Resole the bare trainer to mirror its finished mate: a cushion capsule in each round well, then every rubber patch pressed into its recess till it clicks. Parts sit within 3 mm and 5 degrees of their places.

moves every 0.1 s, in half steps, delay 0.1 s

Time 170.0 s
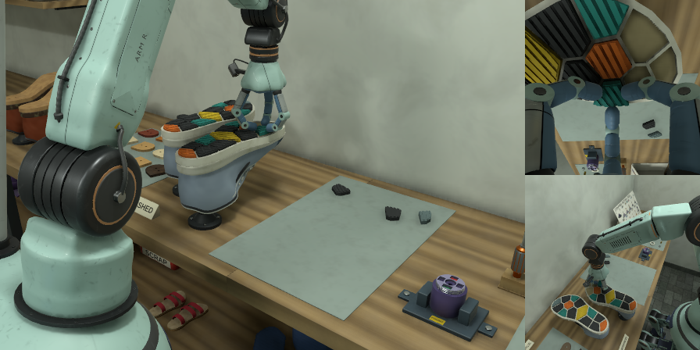C524 R502593516500600500596500529025t500479633i518509633m483510632e466493446

Rt500502499i498498499m502499499
R500500500t500499500i501501500m499501500
Rt500497500i502501500m497501500
hold
Ri502501500m498501500
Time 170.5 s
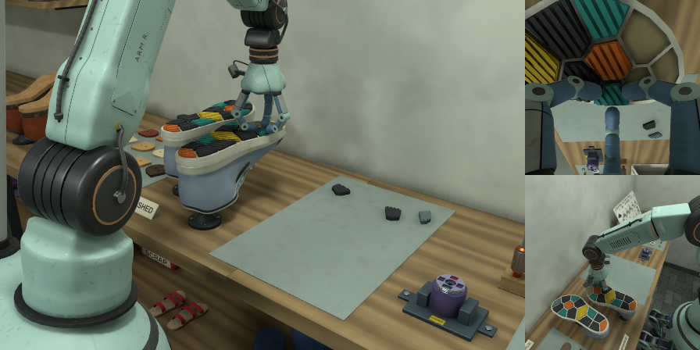C524 R502594516500600500596500529027t500477633i519510633m482510632e467493446

hold
R500494500
R500488500t500506500i495498500m504498500
R500490500
R500494500t500506500i495498500m504498500
R500496500t500504500i495498500m504498500
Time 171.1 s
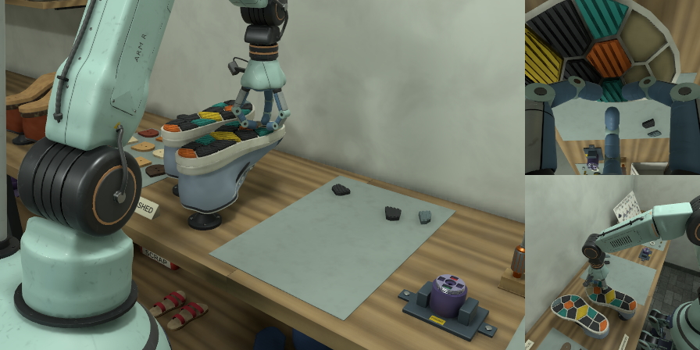C524 R502592516500600500596500529023t500480633i517509633m483510632e466493446

Rt500504500i495498500m504498500
Rt500504500i495497500m504498500
R498502499t500504500i495497500m504498500
R498506499t500504500i495497500m504498500
R500508500t500505500i495497500m504498500
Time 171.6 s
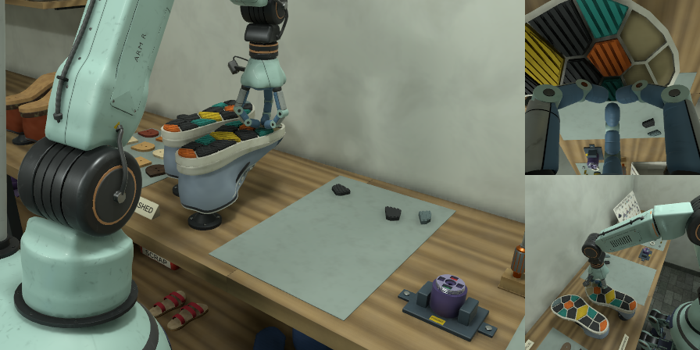C524 R502592516500600500596500529009t500487633i510506633m489507633e466493446

R501510498t500505500i495497500m504497500
R501514498t500505500m504497500
R500518500t500505500i497498499m504497500
R500524500t500501499i498499499m502500499
R500532500t500504497i495496496m505497496
